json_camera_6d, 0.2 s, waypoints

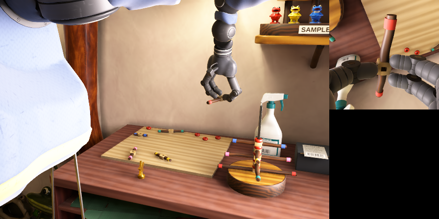R 210 -45 1133, 7 81 58, -71 -37 60, 15, tips 0 -20 159, 15 17 160, -15 17 160. Base. Camera 524, 0 -96 -27
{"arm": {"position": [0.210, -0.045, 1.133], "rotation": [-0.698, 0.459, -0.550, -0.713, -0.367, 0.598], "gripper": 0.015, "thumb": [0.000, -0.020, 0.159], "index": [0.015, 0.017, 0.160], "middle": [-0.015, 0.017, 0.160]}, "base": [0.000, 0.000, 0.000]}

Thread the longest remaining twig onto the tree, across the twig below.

{"arm": {"position": [0.265, -0.064, 1.022], "rotation": [-0.374, 0.511, -0.774, -0.924, -0.277, 0.263], "gripper": 0.000, "thumb": [0.000, -0.017, 0.157], "index": [0.015, 0.014, 0.159], "middle": [-0.015, 0.014, 0.159]}, "base": [0.000, 0.000, 0.000]}
